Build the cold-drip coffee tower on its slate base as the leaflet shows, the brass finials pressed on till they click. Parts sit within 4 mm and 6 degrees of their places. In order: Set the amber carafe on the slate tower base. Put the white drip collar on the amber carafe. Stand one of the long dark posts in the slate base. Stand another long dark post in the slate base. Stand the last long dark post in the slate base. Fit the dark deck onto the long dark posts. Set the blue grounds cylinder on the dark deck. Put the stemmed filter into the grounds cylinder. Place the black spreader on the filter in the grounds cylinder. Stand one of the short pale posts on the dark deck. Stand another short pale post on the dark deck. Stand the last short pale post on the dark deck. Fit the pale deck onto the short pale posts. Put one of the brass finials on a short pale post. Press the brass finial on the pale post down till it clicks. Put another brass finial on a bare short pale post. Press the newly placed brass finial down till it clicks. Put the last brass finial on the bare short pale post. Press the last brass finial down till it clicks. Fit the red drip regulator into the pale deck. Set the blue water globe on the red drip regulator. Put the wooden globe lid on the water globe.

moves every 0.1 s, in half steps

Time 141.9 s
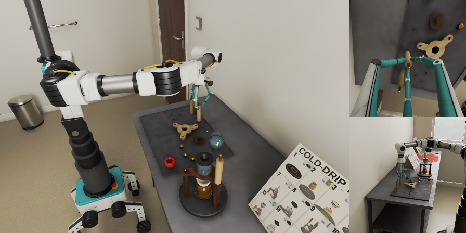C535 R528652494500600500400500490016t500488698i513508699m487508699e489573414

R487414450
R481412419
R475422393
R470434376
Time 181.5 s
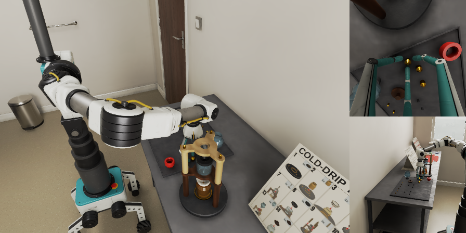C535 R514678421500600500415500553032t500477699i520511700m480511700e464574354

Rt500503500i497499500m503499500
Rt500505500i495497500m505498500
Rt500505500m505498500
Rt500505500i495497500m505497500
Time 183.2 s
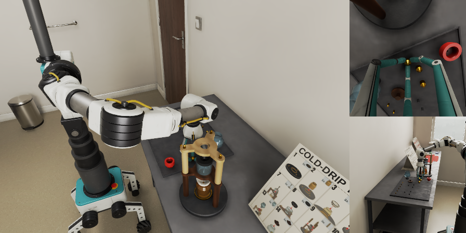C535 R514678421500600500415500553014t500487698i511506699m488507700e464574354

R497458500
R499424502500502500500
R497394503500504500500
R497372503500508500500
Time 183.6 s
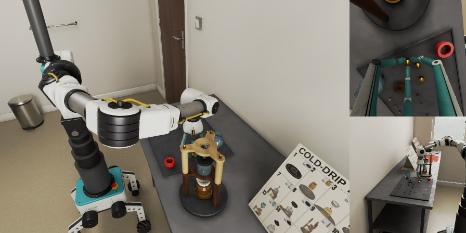C535 R514669421500600500416500554014t500487698i511506699m488507700e463572352

R496358502500510500500
R497350500500514500500e481462489
R497348500500514500500e485460493
R497346500500516500500e488456498
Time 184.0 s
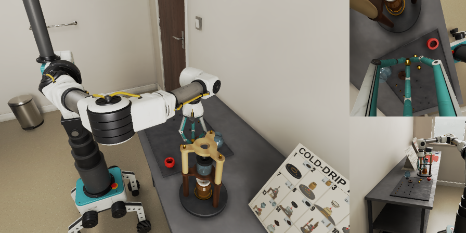C535 R514648421501600500419500559014t500487698i511506699m488507700e460566350

R498346496500516500500e488460498
R501348483499516502500e488462498
R506352468499516502500e487466497
R511362446499518502500e482474490
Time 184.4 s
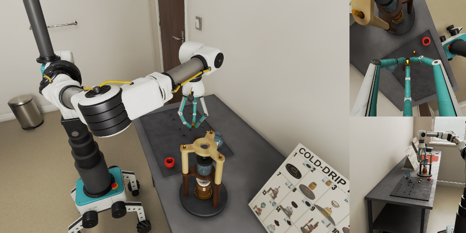C535 R515625419500600500425500566014t500487698i511506699m488507700e458560350

R518374426500518500500e477478486
R523392404500518500500e473488480
R527412387500516500500e474496478
R530432374500516500500e471500476
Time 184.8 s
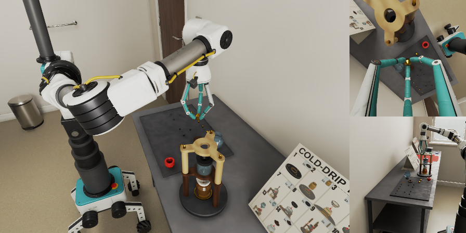C535 R519607406500600501431500573014t500487698i511506699m488507700e454557347

R532448365500516500500e475508477
R533462361497516500500e475506479
R534470359497516500500
R534478359497514500500
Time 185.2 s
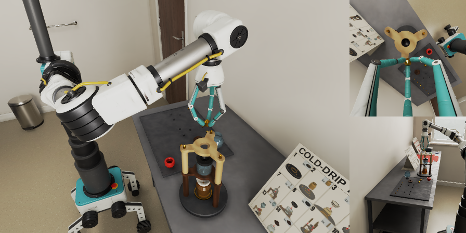C535 R524601385500600501438499578014t500487698i511506699m488507700e450558344

R533486364498512499500
R528506383
R521526406498506499500
R513538441t500508498i486495495m515491493
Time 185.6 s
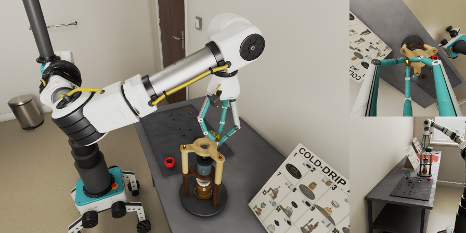C535 R529600367500600501442499581014t500487698i511506699m488507700e449559342

R506538468
R499530489
R497520497
hold
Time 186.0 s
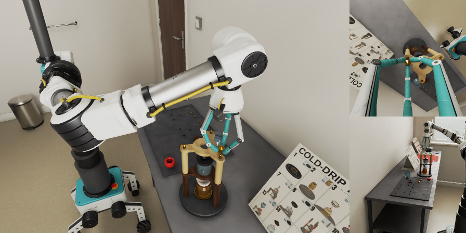C535 R531606361500600500443500582014t500487699i511507699m488507699e448562341

hold
hold
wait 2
R497498503
R497502503
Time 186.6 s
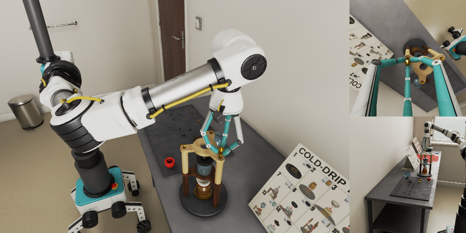C535 R531607361500600500443500582014t500487699i511507699m488507699e448562341

R496504505
R496508505
R497510503
R496512502
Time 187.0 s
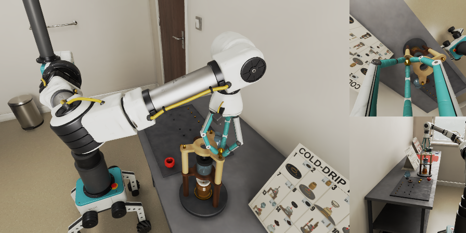C535 R531609361500600500443500582014t500487699i511507699m488507699e448563341

R496514502
R496514502
R496514502
R496512502
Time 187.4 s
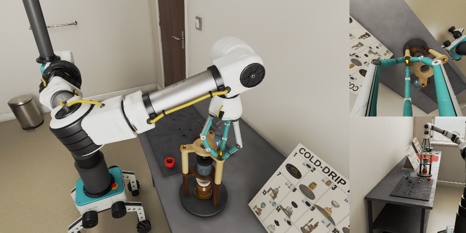C535 R531611361500600500443500582014t500487699i511507699m488507699e447564340

R496510502
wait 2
R499500502i487495495m515492494
Rt500504499i494497498m507496498
Rt500499500i500500501m500500501
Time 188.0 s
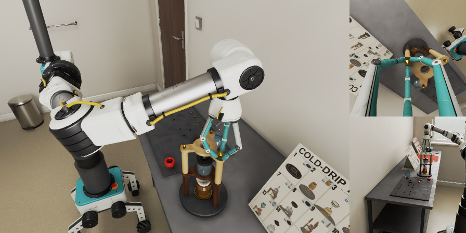C535 R531612361500600500443500582015t500486699i511507699m487507699e447564340

Ri501501500m499500500
Rt500498500i501501500m499501500
Rt500498500i502501499m498501499
Rt500498500i502501500
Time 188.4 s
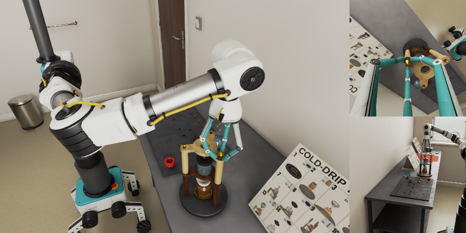C535 R531613361500600500443500582019t500484699i513508699m486508699e447564340

hold
Rt500499500i502501500
R496488502t500499500
R496474502i500500501
R496464505t500504500i497498500m503498500
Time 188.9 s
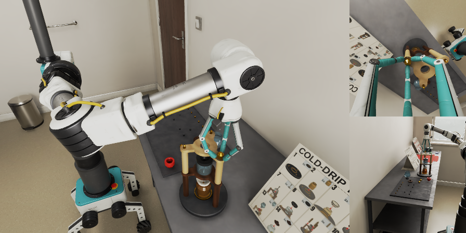C535 R531612361500600500443500582023t500482699i516509699m485509699e447564340

R496460505i496498500
R496464505t500504501i495497500m503498501
R496470502t500504500i496498500m503498500
Rt500505500i496498500m504498500
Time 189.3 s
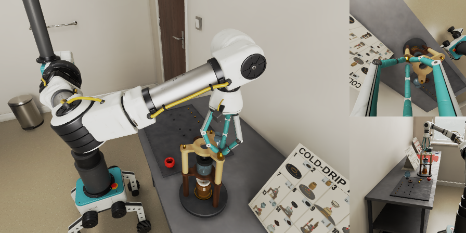C535 R531607362500600500443500582012t500488700i510506700m488506699e448562341

R496490502t500505500i495497500m504498500
R496498502t500505500m504498500
R497502500t500505500i496497500m504498500
R497506500t500505500i496498500m504498500
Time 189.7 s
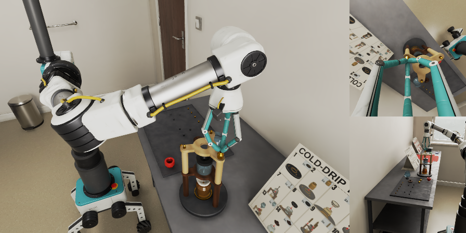C535 R531606362500600500443500582001t500494700i506503700m493504699e448562341

R497506503m504498500
R497508503t500503499i496498498m503498499
R496510502t500506497i492495496m507496497
R497514500
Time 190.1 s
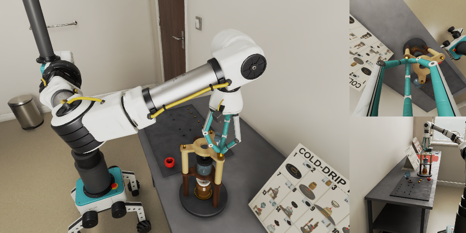C535 R531607362500600500443500582000t500495700i505504700m494504700e448563341

R498516499t500506498i493495497
R498518499t500508498i489493496m510494496
R498524496
R498526496
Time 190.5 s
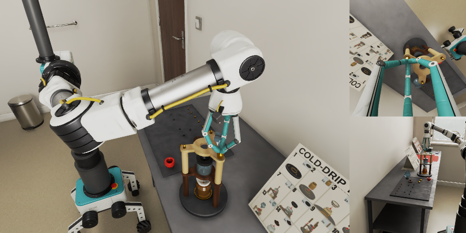C535 R531608362501600500442500582000t500496699i504504700m495504700e448563341

hold
hold
hold
R498516496t500508498
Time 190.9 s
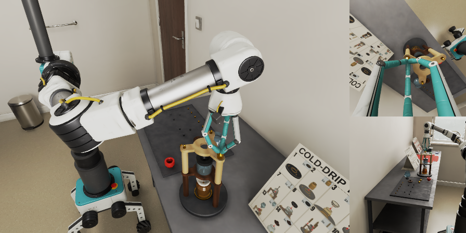C535 R531608362501600500442500582000t500496699i504504700m495504700e448563341

R497508497
R497498500e497494500
R496488502t500507498i490492496m509494496
R495472503t500501499i496496497m503497498
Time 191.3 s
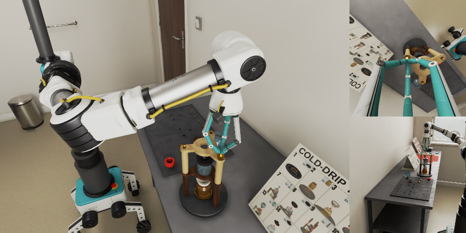C535 R531608361500600500443500582000t500496700i504504700m495504700e448563341

R492454509t500490500i507502499m493503499
R485436527t500483500i514507500m486507500
R479430550t500484500i514508500m487508500
R466444581i509505500
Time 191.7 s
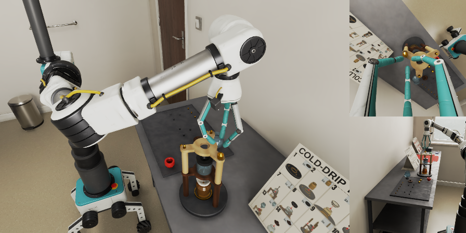C535 R529599365500600500443500582029t500478699i518510699m482510699e449560342

R457468607m497502500
R451496624
R448518631e505498504
R447536633
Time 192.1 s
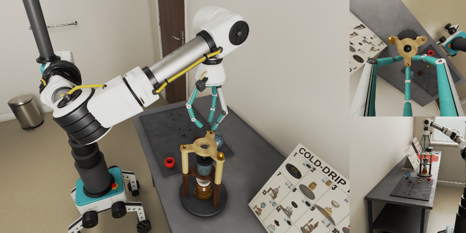C535 R523599383501600499443501582033t500477699i520511699m480511699e449559343

R447544633
R446554630
R449562627
R451570621
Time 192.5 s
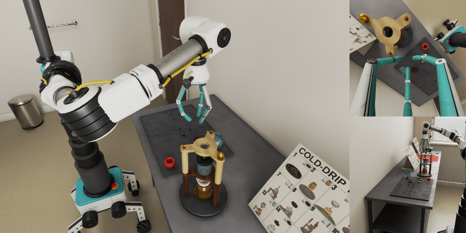C535 R516606401500600499443501582033t500477699i520511699m480511699e452558345

R453578615
R457590607e524508518
R460602597e524510518
R465614583e524514518
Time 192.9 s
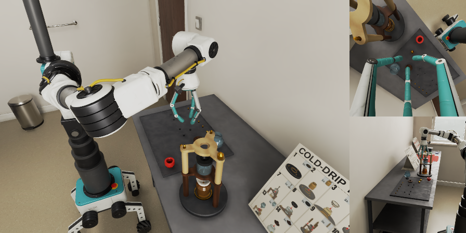C535 R509621419500600499443501582033t500477699i520511699m480512699e456559348

R470624567
R477632549
R485638534
R489642519
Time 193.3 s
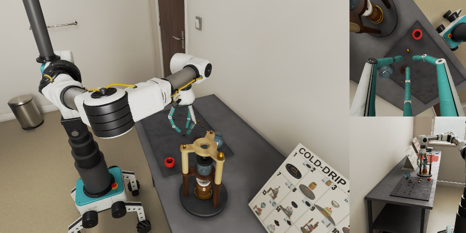C535 R506642427500600500443500582033t500477699i520511699m480512699e460563351

R492642509e515540504
R495630503e510534503
R496614502
R497586500
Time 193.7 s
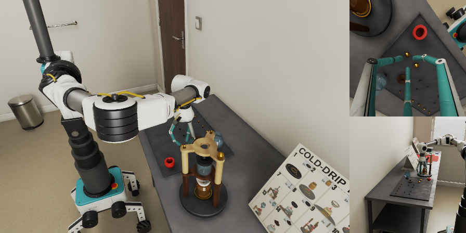C535 R505662428500600500443500582033t500477699i520511699m480512699e462568352

R497562500
R499538502
R497524500
hold
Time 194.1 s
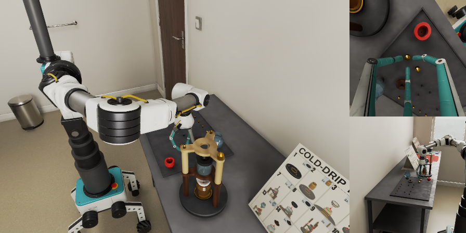C535 R505669428500600500443500582033t500477699i520511699m480512699e464570353

hold
hold
hold
R497516500
R497532500
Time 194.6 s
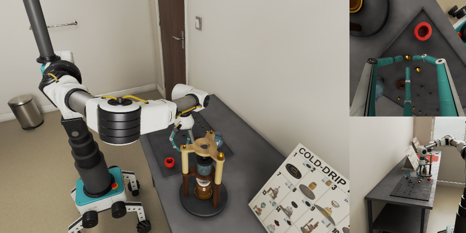C535 R505670427500600500443500582033t500477699i520511699m480512699e464571353

R496542499
R497540500
R497530500
R497520500
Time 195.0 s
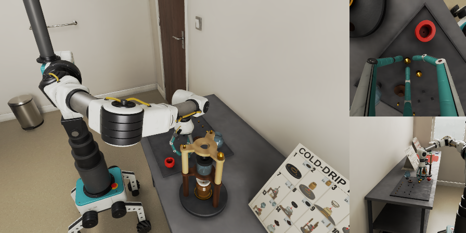C535 R505676427500600500443500582033t500477699i520511699m480512699e465573354

R499510502
hold
hold
Rt500502500i498499500m502499500
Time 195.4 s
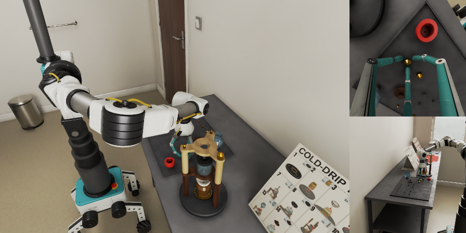C535 R505678427500600500443500582033t500477699i520511699m480511699e465573354

Rt500504500i496498500m504498500
Rt500504500
Rt500504500i496498500m504498500
Rt500504500i496498500m504498500
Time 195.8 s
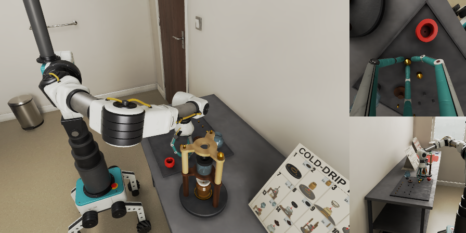C535 R505678427500600500443500582023t500482699i516509699m484509699e465573354

Rt500504500i496498500m504498500
Rt500504500i496498500m503498500
Rt500500501i496498500m504498500
Rt500502499i497498499m503498499
Rt500507497i492495496m508495496
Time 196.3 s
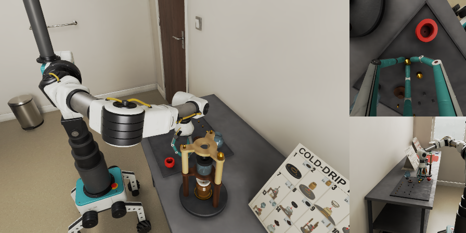C535 R505678427500600500443500582016t500485699i512507700m488507700e465573354

Rt500511495i487493494m513492494
Rt500510497i487493495
Rm513492495
hold
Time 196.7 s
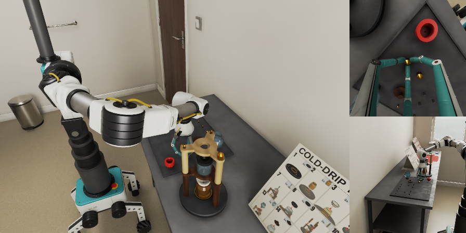C535 R505678427500600500443500582014t500487699i511506699m488507699e465573354

hold
R497480500
R497460500
R497428500e488478490
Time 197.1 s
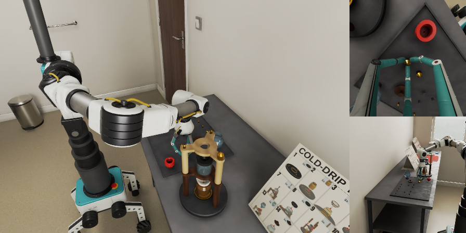C535 R505676427500600500443500582014t500487699i511506699m488507699e464573354

R497402500
R497378497
R497364495
R496358483
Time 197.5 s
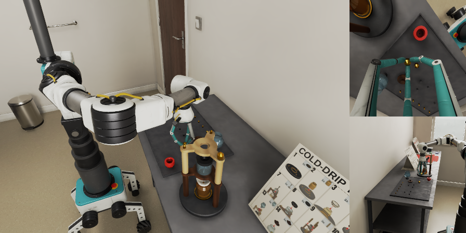C535 R505657426500600500443500582014t500487699i511506699m488507699e461568351

R496356471e465470473
R495360459
R494364445
R494372432
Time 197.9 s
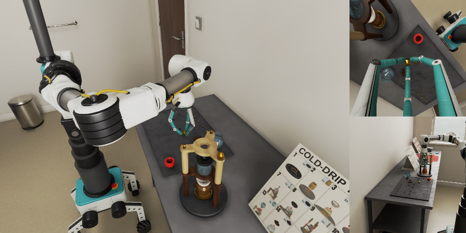C535 R505639421500600500443500582014t500487699i511506699m488507699e456564347

R494378420
R495386410i487495495
R493392403
R493400396
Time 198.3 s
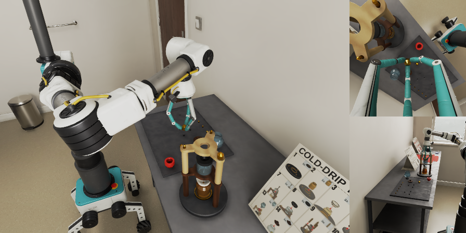C535 R505619406500600501443500582014t500487699i511507699m488507699e448565341

R493406390
R493410387
R493416387t500507498i490495497m512493496
R493432403t500506498i491496497m510494496
